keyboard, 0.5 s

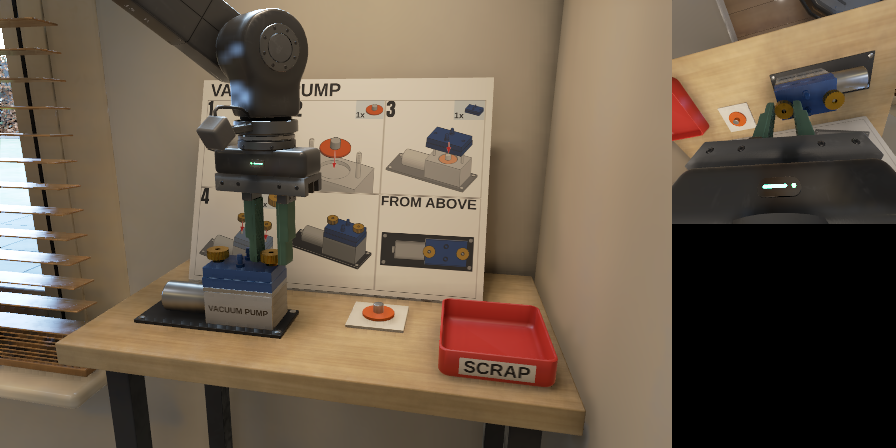R -76 181 554, 0 100 0, -93 0 36, 26. Camera 273, 0 26 97, 100 0 0

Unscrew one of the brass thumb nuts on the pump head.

> q18 x25
